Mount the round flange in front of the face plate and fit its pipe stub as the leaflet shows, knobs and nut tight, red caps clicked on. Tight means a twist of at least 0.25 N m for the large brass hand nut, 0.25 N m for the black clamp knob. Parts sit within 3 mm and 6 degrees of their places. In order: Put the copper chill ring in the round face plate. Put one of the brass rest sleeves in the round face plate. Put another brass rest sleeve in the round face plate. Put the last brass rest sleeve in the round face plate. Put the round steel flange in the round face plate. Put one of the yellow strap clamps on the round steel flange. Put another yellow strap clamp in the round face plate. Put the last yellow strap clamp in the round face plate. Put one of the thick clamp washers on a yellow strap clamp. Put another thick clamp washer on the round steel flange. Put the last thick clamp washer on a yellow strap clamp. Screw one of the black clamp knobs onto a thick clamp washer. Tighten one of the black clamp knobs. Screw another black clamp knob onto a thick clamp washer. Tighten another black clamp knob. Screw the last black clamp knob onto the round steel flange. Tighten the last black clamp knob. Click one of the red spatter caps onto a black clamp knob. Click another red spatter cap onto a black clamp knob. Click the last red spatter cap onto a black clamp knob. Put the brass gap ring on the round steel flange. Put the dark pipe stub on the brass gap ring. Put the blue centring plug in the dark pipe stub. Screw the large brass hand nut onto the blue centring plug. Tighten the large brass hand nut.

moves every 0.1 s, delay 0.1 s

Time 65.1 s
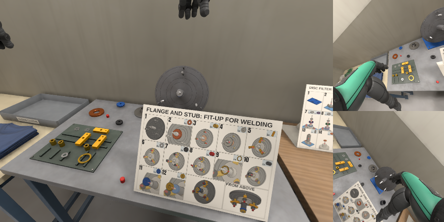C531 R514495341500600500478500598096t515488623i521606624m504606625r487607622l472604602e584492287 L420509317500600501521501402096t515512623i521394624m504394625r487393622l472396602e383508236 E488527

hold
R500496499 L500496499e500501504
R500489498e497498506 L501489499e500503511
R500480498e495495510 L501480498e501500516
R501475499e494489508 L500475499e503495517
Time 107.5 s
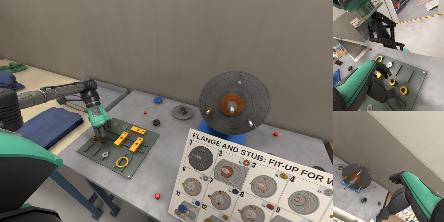C540 R584492316500600500543500591096t515488623i521606624m504606625r487607622l472604602e606497237 L422628358493600496444499583033t515476624i524429625m506428625r490459565l479460559e404549308 E526539

L502511495499501500500t501486497i499507498m500507498r500500498l500500498
L501514499t500501500i500499500m500500501r500501501l500501501
L501512500t500506501m500497501
L500506500t499510502l500500501
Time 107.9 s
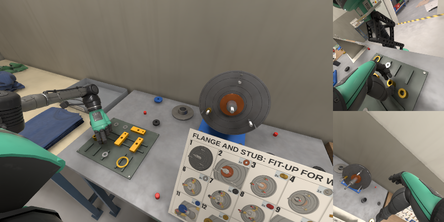C540 R584492316500600500543500591096t515488623i521606624m504606625r487607622l472604602e606497237 L422633357493600495444500583030t515475623i523429625m506429625r490460566l479461560e405551308 E526539

Lt500504501
L500500500
hold
hold
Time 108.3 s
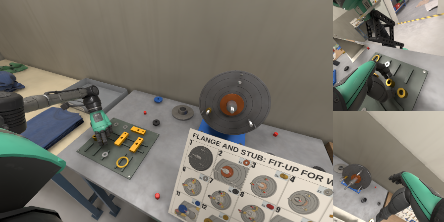C540 R584492316500600500543500591096t515488623i521606624m504606625r487607622l472604602e606497237 L422633357493600495444500583036t515479624i523428625m506428625r490460566l479461559e405551309 E526539

Lt500496500i500502500m500503500
Lt500494500i500505500m500505500
Lm500505500
Lt500495500i500505500m500505500
Lt500496500i500505500m500505500
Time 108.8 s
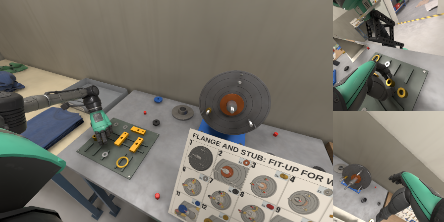C540 R584492316500600500543500591096t515488623i521606624m504606625r487607622l472604602e606497237 L422633357493600495444500583025t515473624i523433625m506433625r490460566l479461559e405551308 E526539

Lt500496500i500505500m500505500
Lt500496500i500505500m500505500
Lt499500500i500505500m500501500
Li500505500
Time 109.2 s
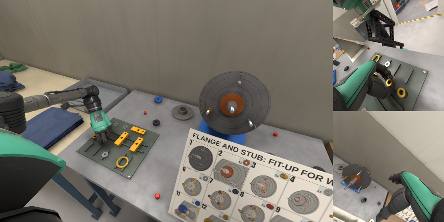C540 R584492316500600500543500591096t515488623i521606624m504606625r487607622l472604602e606497237 L422633357493600495444500583017t515470625i524439626m506437626r490460566l479461559e405551308 E526539

Lt500493498i500502499m500504498
Lt502482495i499505498m500508497r500500498l500500498
Lr500500497l501500497
Lt502483494i498507497m499509496r500500497
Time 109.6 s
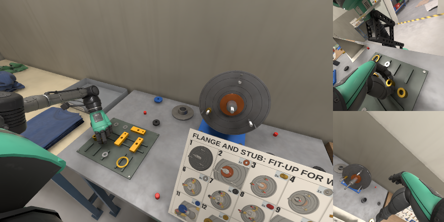C540 R584492316500600500543500591096t515488623i521606624m504606625r487607622l472604602e606497237 L422633357493600495444500583014t515468624i524440625m507438625r490460565l479461558e405551308 E526539

Lt502482494i498508497m499510496r500500497l501499497
Lr500500497
Lr500500497l500500498
Lr500500497l500500498
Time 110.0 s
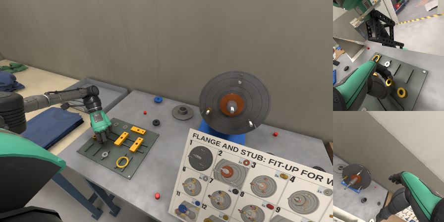C540 R584492316500600500543500591096t515488623i521606624m504606625r487607622l472604602e606497237 L422633357493600495444500583014t515467624i523440625m506438625r490460561l479460555e405551308 E526539

L500498500
L501489500r500499498l500499498
L503478499501500500500
L512467497504502499500
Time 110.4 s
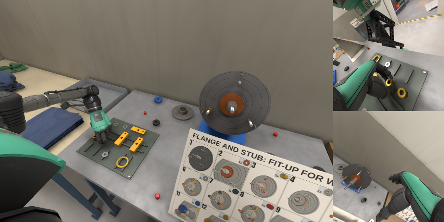C540 R584492316500600500543500591096t515488623i521606624m504606625r487607622l472604602e606497236 L423631357493600495444500583014t515468624i523440625m506438625r490460558l479459552e403549307 E526539

L523461495507504499500t502482494i499509497m500510496r499499499l500499499
L532459493510506499500t502481493
L537460492511507498500t502478492i498511496m500512495r500499499l500499499
L540461492512507498500t502476491i498512496m499513494r500499499
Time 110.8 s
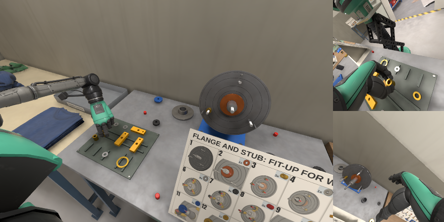C540 R584492316500600500543500591096t515488623i521606624m504606625r487607622l472604602e606497237 L433615355494600508450490586013t516467624i524440625m506438625r490459557l478458551e396542301 E526539

L542463492512507498500
L542464492512508498500r500499499
L542465491512508498500i497509496m500514494r500499499
L542465491512508498500
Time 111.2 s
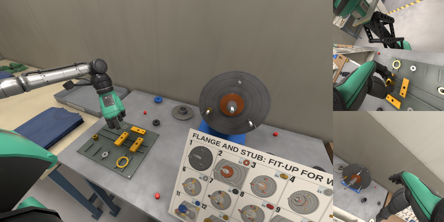C540 R584492316500600500543500591096t515488623i521606624m504606625r487607622l472604602e606497237 L451599353498596526459475588011t516467624i524442625m505438625r490458556l478458551e394539299 E526539

L543466492512508497500e505494507
L543467492512508497500e507494509
L544467492513508498500
L544469491513508498500
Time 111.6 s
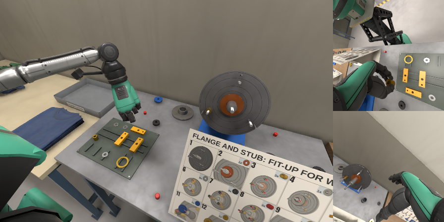C540 R584492316500600500543500591096t515488623i521606624m504606625r487607622l472604602e606497237 L469585350505590543469460586012t516466624i524442624m505438626r490457556l478458551e397537303 E526539

L545469491513508498500
L545470492512507498500
L546471492512507498500t501480493i498508498m500513494
L547473491512508498500t501478492i498509497m500514494
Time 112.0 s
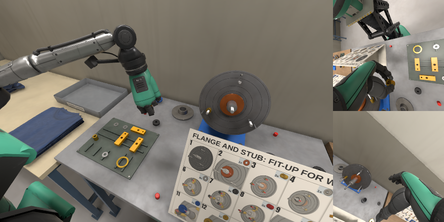C540 R584492316500600500543500591096t515488623i521606624m504606625r487607622l472604602e606497237 L488572347512581558477446581012t516467624i523442624m505438626r490457556l478458551e407536312 E526539

L548474491512508499500t500485495i499506498m501511495e532491522
L549476491512507499500t500482493i499507497m501512494
L549478491512507499500t500479492i498508497m500514494
L550482491511507498500t501477491i498509496m499515493
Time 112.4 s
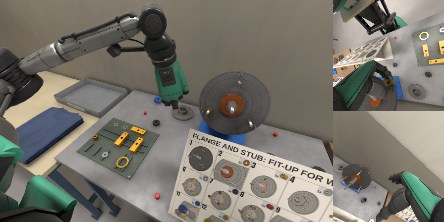C540 R584492316500600500543500591096t515488623i521606624m504606625r487607622l472604602e606497237 L509561344520569569484433572012t516467624i524442625m506438626r490457556l478458551e422532321 E526539

L552485491510506498500
L553490490509506499500e548490512
L554494490509505500500i498509497e550488508
L554501490509505500500
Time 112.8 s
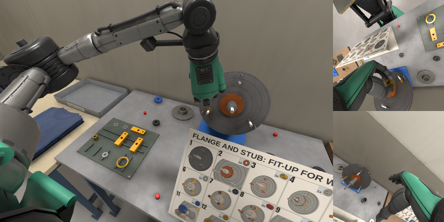C540 R584491316500600500543500590096t515488623i521606624m504606625r487607622l472604602e606497237 L531554340527559576489423563011t515466624i524442624m505438626r490457556l478458551e443528326 E526539

L553505490509505500500
L550518488508505501500
L547525488507504502500
L539535489506503502500
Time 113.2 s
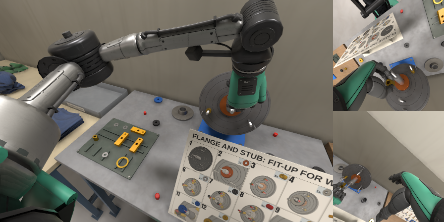C540 R584492317500600500543500591096t515488623i521606624m504606625r487607622l472604602e606497237 L553559336531550581494416554011t515466624i524442625m505438626r490457556l478458551e463529326 E526539

L531543489506503503500
L524548490505503503500e528514493
L519549491504502504500
L515541493503501503500
